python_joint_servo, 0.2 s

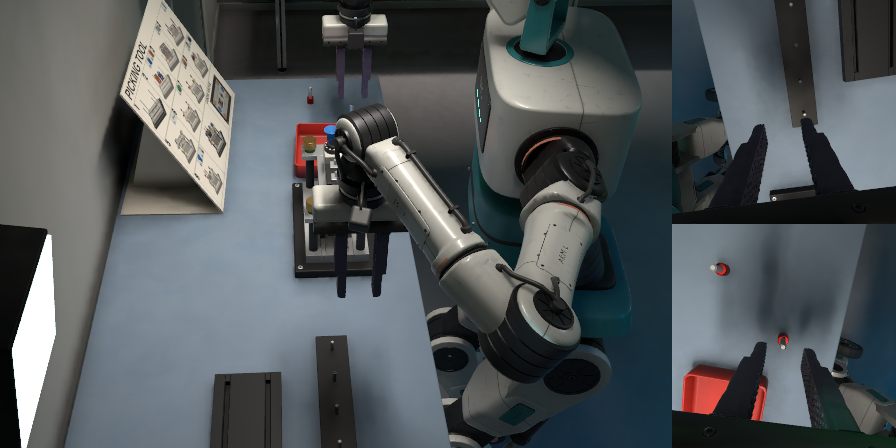R joints 98 79 -93 119 94 -94 -58, 370 -364 78, 0 0 -100, -99 -14 0, 38. L joints 116 76 -90 126 111 -106 -29, 320 320 179, 0 0 -100, 99 14 0, 38. Torso joints 329. Base. Camera 301 1118 981, 5 -76 -65, -100 -8 2
right.servo_j([1.717, 1.376, -1.620, 2.073, 1.645, -1.642, -1.010])
right.gripper.move(0.038)
left.servo_j([2.033, 1.331, -1.572, 2.204, 1.933, -1.858, -0.504])
left.gripper.move(0.038)
torso.move(0.329)
base.move(0.000, 0.000, 0.000)

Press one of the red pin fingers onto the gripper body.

right.servo_j([1.695, 1.380, -1.630, 2.074, 1.626, -1.616, -1.014])
left.servo_j([2.033, 1.330, -1.572, 2.204, 1.933, -1.858, -0.504])
